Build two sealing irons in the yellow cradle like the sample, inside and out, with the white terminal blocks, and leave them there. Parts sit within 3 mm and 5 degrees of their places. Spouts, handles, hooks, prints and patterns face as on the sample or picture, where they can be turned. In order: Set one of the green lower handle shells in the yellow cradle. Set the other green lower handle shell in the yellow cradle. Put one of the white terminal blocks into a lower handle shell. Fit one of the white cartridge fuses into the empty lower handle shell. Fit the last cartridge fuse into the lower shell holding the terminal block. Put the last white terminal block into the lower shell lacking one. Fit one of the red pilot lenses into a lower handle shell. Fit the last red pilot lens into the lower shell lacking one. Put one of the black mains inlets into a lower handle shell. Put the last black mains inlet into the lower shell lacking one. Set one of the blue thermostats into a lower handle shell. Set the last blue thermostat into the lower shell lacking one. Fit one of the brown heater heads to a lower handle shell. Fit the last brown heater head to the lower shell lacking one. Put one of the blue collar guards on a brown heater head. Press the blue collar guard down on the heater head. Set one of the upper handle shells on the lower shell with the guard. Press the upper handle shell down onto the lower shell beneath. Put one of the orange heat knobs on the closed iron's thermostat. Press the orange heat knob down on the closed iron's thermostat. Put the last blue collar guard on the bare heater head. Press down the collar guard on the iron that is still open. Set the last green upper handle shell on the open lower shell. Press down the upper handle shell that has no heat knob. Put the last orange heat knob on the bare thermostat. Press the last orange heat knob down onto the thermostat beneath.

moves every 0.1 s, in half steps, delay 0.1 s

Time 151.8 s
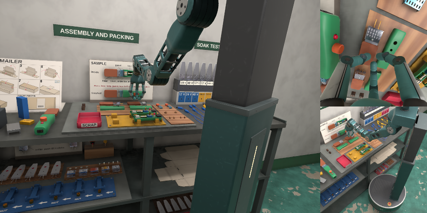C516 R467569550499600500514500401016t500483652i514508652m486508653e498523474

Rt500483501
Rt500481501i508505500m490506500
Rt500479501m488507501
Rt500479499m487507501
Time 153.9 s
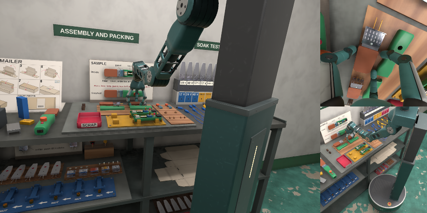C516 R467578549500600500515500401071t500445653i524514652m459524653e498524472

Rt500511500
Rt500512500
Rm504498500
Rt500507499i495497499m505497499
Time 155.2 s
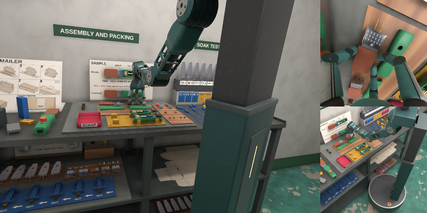C516 R467578549500600500515500401048t500448653i514508651m475514650e498524472

R498452495i505503503m491505503
R497444483i502501502m490506502
R490448454i499500501m489506502
R483460422500502500500i496498499
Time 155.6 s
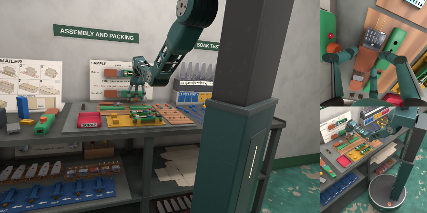C516 R467569548500600500515500401056t500450653i518511654m467519653e498524472

R477474400498504499500
R475482394i492496495m508496498
R476488393
R477492391m507496499
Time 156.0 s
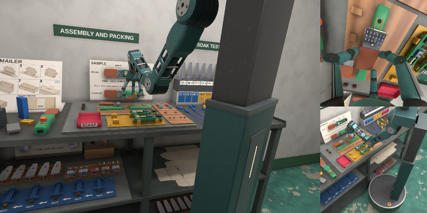C516 R462562527500600501513501401059t500451653i519511654m464521653e497534458

R477496391498498499500i494496497
R475500390t500506499i495497498
R474506392498496499500
R475512394498494499500
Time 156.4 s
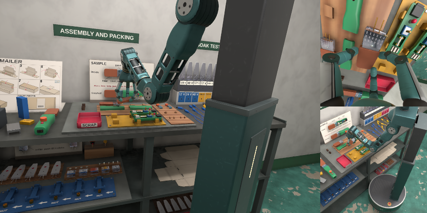C516 R458561507500600500514501401056t500451653i519511653m468519653e498539448

R479520410498492499500
R485526427
R492528459499496502500
R496526485
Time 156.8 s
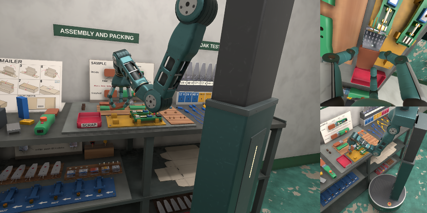C516 R453565487500600500518500402056t500451652i519511653m468519653e500543436

R498516499
R500506500
hold
hold
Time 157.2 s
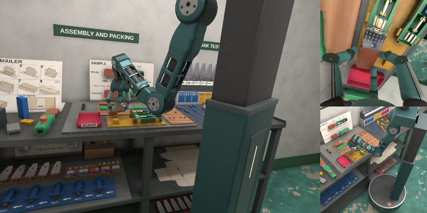C516 R453569485499600500519500402056t500451652i519511654m468519653e502544434

R502498501497502503500
R501498503494504508500
R500496504492506514500
R500498504491506516500
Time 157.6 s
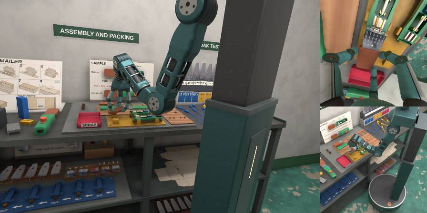C516 R453569486496600497517498402056t500451652i519511654m468518653e503544435

R501498503488506517500
R501498503489506515500
R500496504492504514500
R501496503495504511500
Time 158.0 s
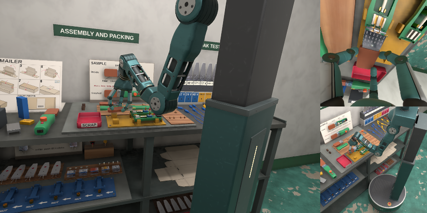C516 R452569486484598490514492401056t500451652i519511654m468518653e505545436

R500498500498502505500
R500500500
hold
hold
R500502500
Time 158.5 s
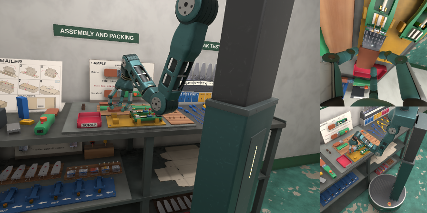C516 R452568486480597488513490401056t500451652i519511654m468518653e506545436

R500506500499500502500
R500510500
R502510501
R501510498
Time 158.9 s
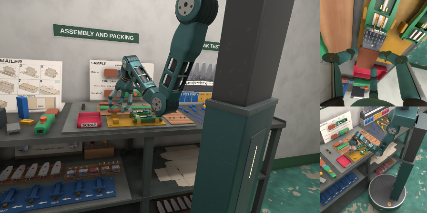C516 R452570486480597488513490401056t500451652i519511654m468518653e507545436

R501512498
R500512500
R500510500
hold
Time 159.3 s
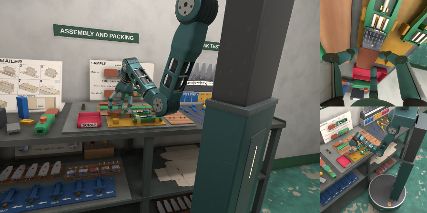C516 R452572486480597488513490401056t500451652i519511654m468518653e508545435

hold
hold
R500500500t500487500i506503500m490506500
Rt500480499i509505500
Rt500479498i510506500
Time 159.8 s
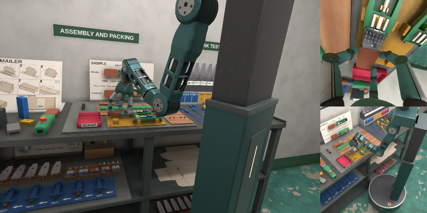C516 R452573486480597488513490401059t500449652i520511653m466520653e508546435

Rt500498500i503502500
Rt500509501i498499500
Rt500512501i496498499
hold
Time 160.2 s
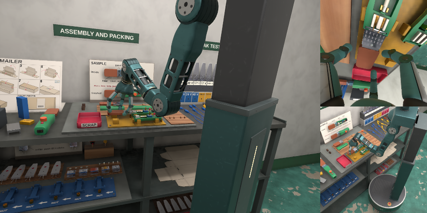C516 R452573486480597488513490401076t500439652i526515653m458524653e508546435

hold
hold
R500486500
R498472504
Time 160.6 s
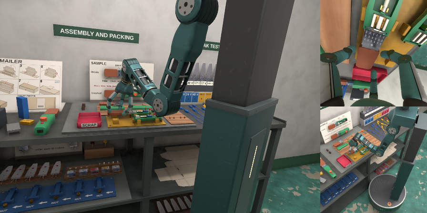C516 R452573486480597488513490401072t500444652i524514653m458524653e508545435

R491462516501500498500
R483462534502500495500
R468470560504500491500
R457480581505500489500
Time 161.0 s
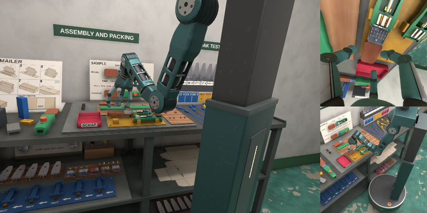C516 R451566490481598489513491401072t500444652i524514653m458524653e503543439

R452490592507500490500
R451496594507500490500
R452502592509500491500
R450508591509498491500
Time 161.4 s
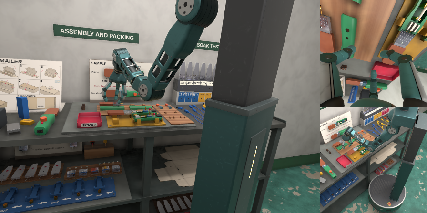C516 R441563508489599492512493401072t500444652i524514653m458524653e491534453

R452514592509498489500
R453520590509498491500
R458528578508498493500
R468532562507498494500
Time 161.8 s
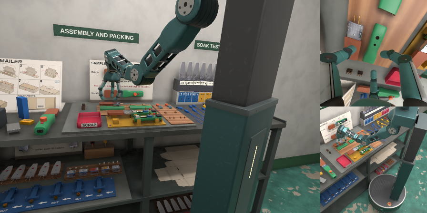C516 R430567529498600497513497401072t500444652i524514653m458524653e478516467

R482530536505498498500
R493524516504498500500
R498516504
hold
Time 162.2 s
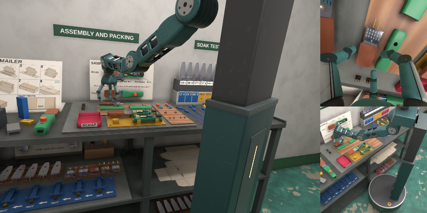C516 R427572536500600500515500401072t500444652i524514653m458524653e475509471

hold
hold
R498512499
R498524499
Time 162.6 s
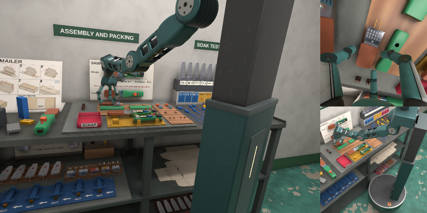C516 R427573536500600500515500401072t500444652i524514653m458524653e475510471

R500528500
R500526500
R500516500
hold
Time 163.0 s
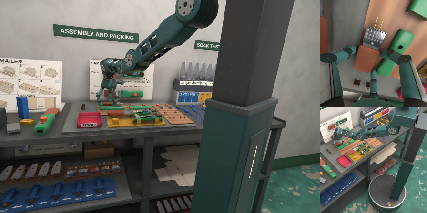C516 R427578536500600500515500401072t500444652i524514653m458524653e474508471

hold
hold
Rt500508500i491495500m510494500
hold
hold
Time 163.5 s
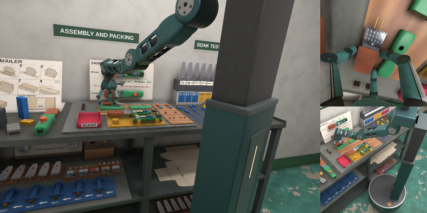C516 R426578536500600500515500401060t500449652i519511653m464521653e474508472

Rt500504500i495497499m506497499
Rt500507500i493496498m506496499
Rt500509500i491495497m507496499
Rt500511499i490494496
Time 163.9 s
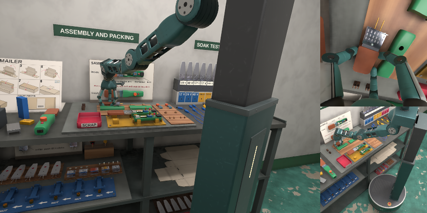C516 R426578536500600500515500401055t500449653i517510653m469518652e474508472

Rt500513499i489494495
Rt500515498i488493494m502499499
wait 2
R501486498
R503472493
R511464476
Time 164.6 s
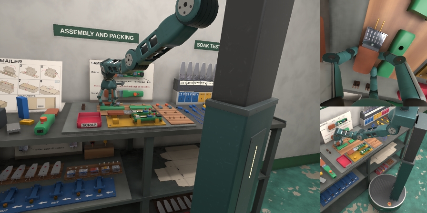C516 R427578536500600500515500401053t500450653i516509653m470518652e474509471

R521464454500502500500
R532466433
R541468415500502500500
R544474402
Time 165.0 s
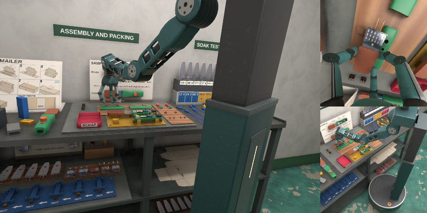C516 R431570527500600500514500401053t500450653i516509653m470518652e480521463

R546478398498502499500
R546482398
R549486397
R548488394
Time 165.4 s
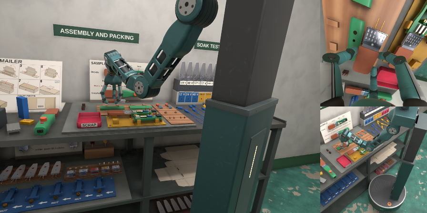C516 R440566507499600500513501401053t500450653i516509653m470518652e489535449

R548490394501498498500
R547494396
R549500397498496499500
R544506403498494499500
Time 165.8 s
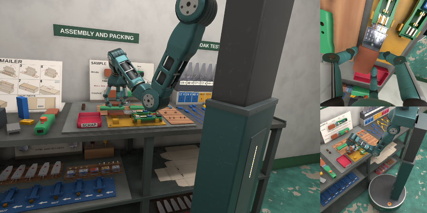C516 R452564482499600501514501401053t500450653i516509653m470518652e502544432

R537516418498494499500
R526522442498496499500
R513526471
R504522491498498499500
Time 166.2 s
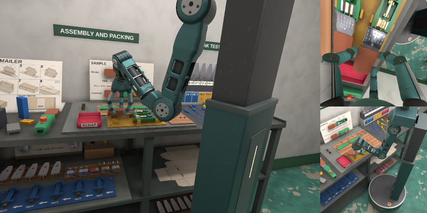C516 R458567467499600501517501402053t500450653i516509653m470518652e510547426

R500514500
R500504500
hold
hold
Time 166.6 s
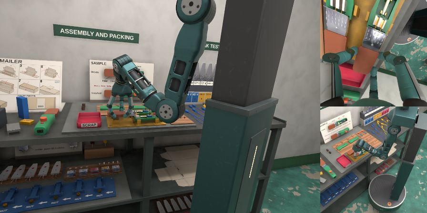C516 R459570466500600500518500402053t500450653i516509653m470518652e512548424

R500502500
R499506502
R499510502
R500510500
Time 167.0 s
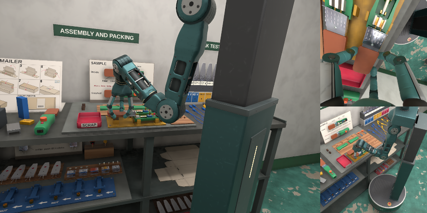C516 R459570466500600500518500402053t500450653i516509653m470518652e513548424

R500510500
R500512500
R502512501
R502510501
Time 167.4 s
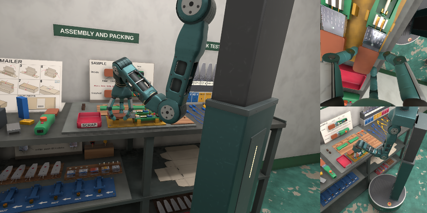C516 R459573466500600500518500402053t500450653i516509653m470518652e514548424

R500506500
hold
hold
hold
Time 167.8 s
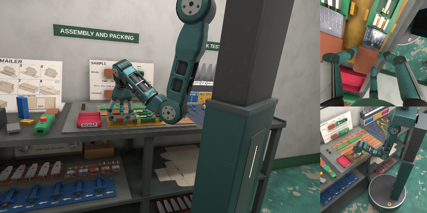C516 R459575466500600500518500402053t500450653i516509653m470518652e515548423

Rt500493500i508505500m487507500
Rt500490500i508505499m487508500
Rt500488499i508505498m486508499
Rt500496500i505503500m496502500
Rt500504500i500500501m501499500
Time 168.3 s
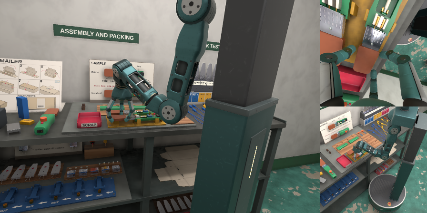C516 R459574466500600500518500402074t500441653i523513652m458524652e514548423

Rt500506500i498499501m504498501
Rt500505500
Ri498499500
hold
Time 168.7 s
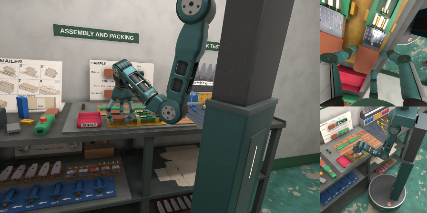C516 R459574466500600500518500402068t500446653i522513653m460523653e514548423

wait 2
R500490500
R500480500
R500476500
R500480500
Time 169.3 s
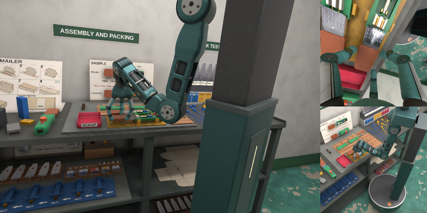C516 R459572466500600500518500402068t500446653i522513653m460523653e514548424

R500488500
R500496500
hold
hold
R505490509500502500500t500506500i510506500m505497500
